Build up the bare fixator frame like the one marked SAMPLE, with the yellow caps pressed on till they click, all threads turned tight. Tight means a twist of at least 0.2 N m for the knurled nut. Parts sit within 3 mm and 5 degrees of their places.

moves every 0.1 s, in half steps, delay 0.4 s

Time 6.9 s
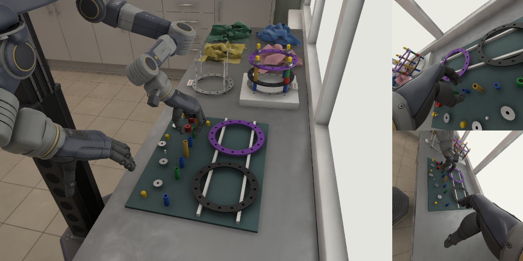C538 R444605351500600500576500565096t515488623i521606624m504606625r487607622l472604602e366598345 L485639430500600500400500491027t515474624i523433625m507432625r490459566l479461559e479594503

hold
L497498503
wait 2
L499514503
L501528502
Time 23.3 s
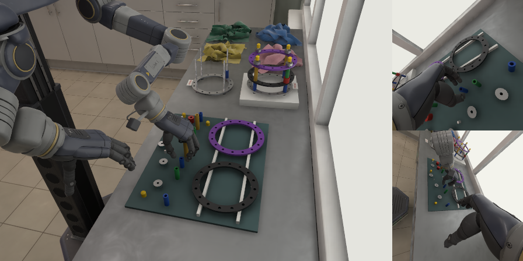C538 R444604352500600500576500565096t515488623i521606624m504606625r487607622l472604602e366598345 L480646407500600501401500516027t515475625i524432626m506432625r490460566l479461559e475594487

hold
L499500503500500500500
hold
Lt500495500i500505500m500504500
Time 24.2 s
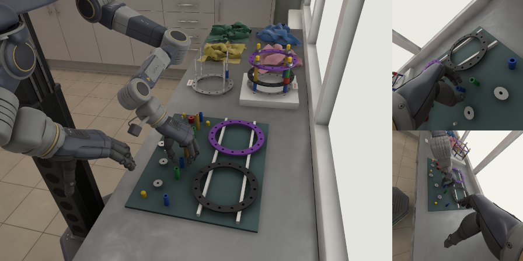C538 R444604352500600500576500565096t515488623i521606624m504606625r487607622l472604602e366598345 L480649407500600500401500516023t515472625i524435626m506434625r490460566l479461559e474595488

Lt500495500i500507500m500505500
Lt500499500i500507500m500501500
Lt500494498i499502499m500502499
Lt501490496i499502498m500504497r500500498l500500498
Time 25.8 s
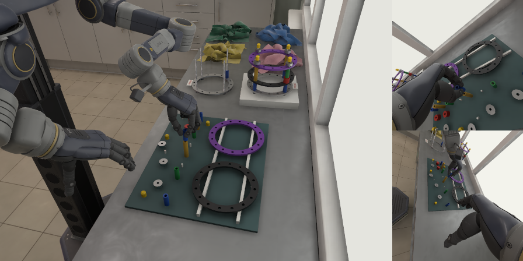C538 R444604351500600500576500565096t515488623i521606624m504606625r487607622l472604602e366598345 L484629418500600500401500514004t516463624i524446625m507441625r491460559l479460554e480587495

L531478593e489494592
L532478595501496502500e483494592
L533478594500496500500t499490496r500498499e475494589
L533478594500496500500e468494588
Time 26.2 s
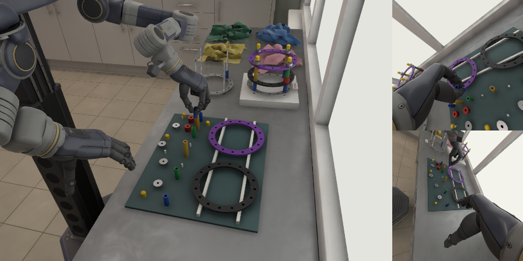C538 R444604352500600500576500565096t515488623i521606624m504606625r487607622l472604602e366598345 L492624439500600499401500512004t516462624i524447625m506441625r491459557l478459552e481587515

L532478595500496500500e462492584
L531478593500496500500e456494581
L531478593e451494575
L533478594502496499500e449496569
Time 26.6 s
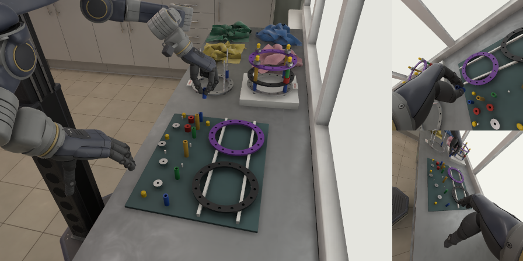C538 R444604352500600500576500565096t515488623i521606624m504606625r487607622l472604602e366598345 L499619459500600500400500509004t516463624i523447625m506441626r490458556l478458551e477586536

L533478594e448496561
L531476593500496500500e447494555
L531478593500496500500e448494550
L531480589500496500500e454494539
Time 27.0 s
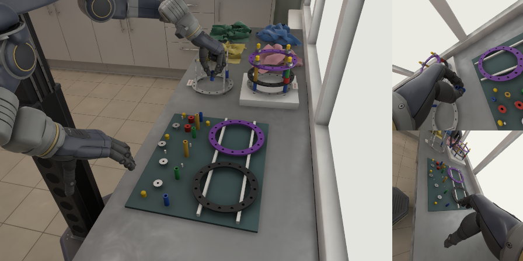C538 R444604352500600500576500565096t515488623i521606624m504606625r487607622l472604602e366598345 L507614480500600500400500506004t515463624i523447625m506441626r490457556l478458551e468585554

L528482582500496500500e460498530
L522492567t499490497i499502499m500509496e466500523
L517504551500498500500
L508516529500498500500
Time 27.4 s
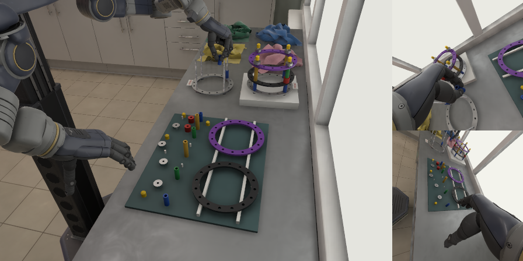C538 R444604352500600500576500565096t515488623i521606624m504606625r487607622l472604602e366598345 L514610500500600500400500503004t515463624i523447625m506441626r490457556l478458551e456584567

L502522510
L499516503
hold
hold
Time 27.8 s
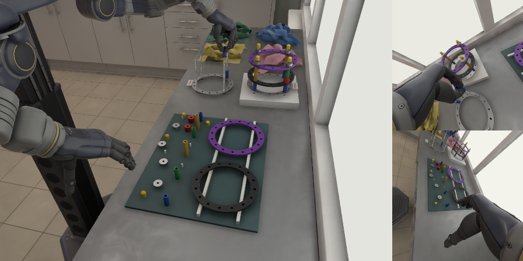C538 R444604352500600500576500565096t515488623i521606624m504606625r487607622l472604602e366598345 L519609513500600500400500501004t515463624i523447625m507442626r490457556l478458551e448584573

hold
hold
hold
L497500499
hold
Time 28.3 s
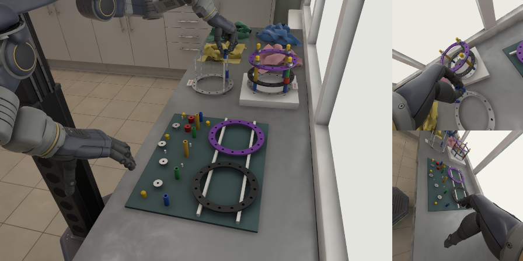C538 R444604352500600500576500565096t515488623i521606624m504606625r487607622l472604602e366598345 L520612514500600500400500501004t515463624i523447625m507442626r490457556l478458551e446586573

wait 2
L496498500499500498500
L493500499500500496500
L491502499
L494504500
L497504499i500501499m499509495
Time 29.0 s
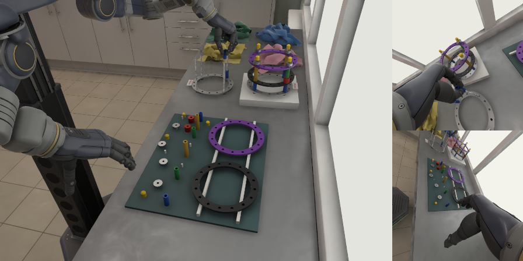C538 R444604352500600500576500565096t515488623i521606624m504606625r487607622l472604602e366598345 L520612514500600500400500501004t515463624i523447625m507442626r490457556l478458551e447586573

L498504501
L498506501
L498506501
L498506501
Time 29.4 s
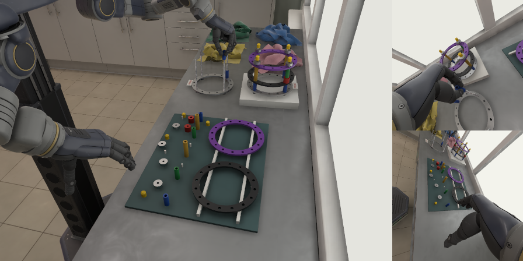C538 R444604352500600500576500565096t515488623i521606624m504606625r487607622l472604602e366598345 L519613513502600500400502501004t515463624i523447625m507442626r490457556l478458551e445587573

L498508501
L498508501
L498506501
L498504501
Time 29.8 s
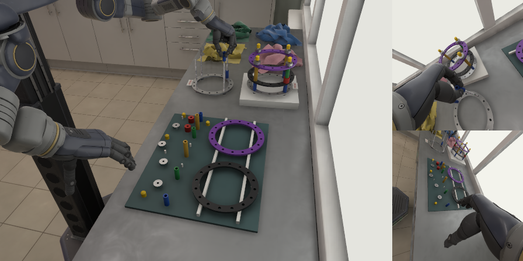C538 R444604352500600500576500565096t515488623i521606624m504606625r487607622l472604602e366598345 L519614513502600500400502501004t515463624i523447625m507442625r490457556l478458551e445588573

hold
hold
hold
L498518501e494504502
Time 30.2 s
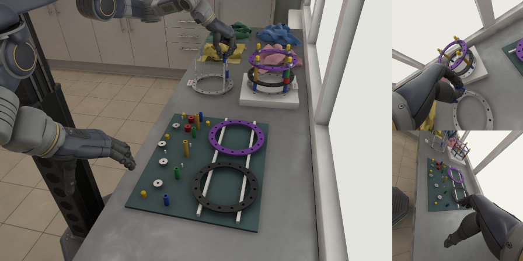C538 R444604352500600500576500565096t515488623i521606624m504606625r487607622l472604602e366598345 L519616513502600500400502501004t515463624i523447625m507442625r490457556l478458551e445589573

L498540501497500499500
L497560503491498499500
L498570505482500499500
L499574507474500500500e439560495
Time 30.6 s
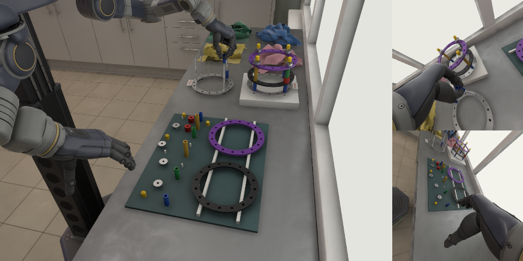C538 R444604352500600500576500565096t515488623i521606624m504606625r487607622l472604602e366598345 L519617513502600500400502501004t515463624i523447625m507442625r490457556l478458551e445589573

L497574508471500499500e437556490
L498566505476500499500e449546487
L497556503485500500500
L498542501493500499500
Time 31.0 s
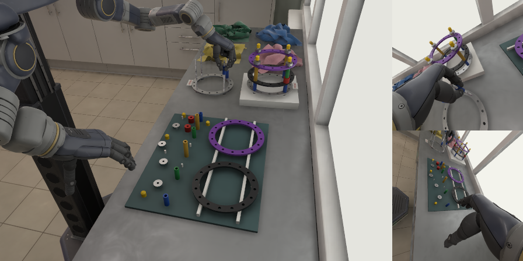C538 R444604352500600500576500565096t515488623i521606624m504606625r487607622l472604602e366598345 L519630513502600490400502501004t515463624i523447625m507442625r490457556l478458551e438598572

R498500501 L498530501497500499500
L498514501
hold
hold
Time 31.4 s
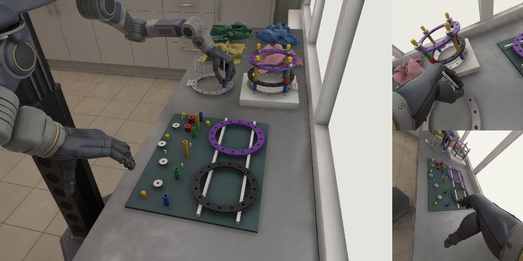C538 R444604352500600500576500565096t515488623i521606624m504606625r487607622l472604602e366598345 L519644514502597475400502500004t515464624i523447625m507442624r490457556l478458551e427608570

Lt500494498i500501500m499504498
Lt501500500i500499500m500501500
Lt500502500i500498500m500499500
Lt500503500i500497500m501497500
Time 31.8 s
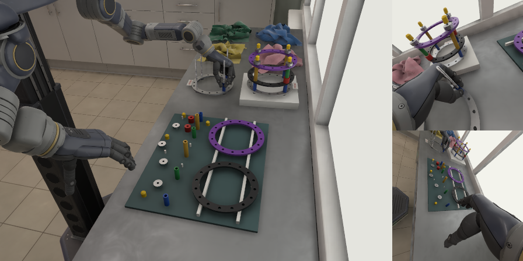C538 R444604352500600500576500565096t515488623i521606624m504606625r487607622l472604602e366598345 L519647514502597475400502500004t515464624i523447625m507442624r490457556l478458551e425610568

Lt499503500i500496500m500496500
Lt500507500i500490500m500492500r500501502l500501501
Lt500507500i500489501r500503503l500500503
Lr500502506l500501503
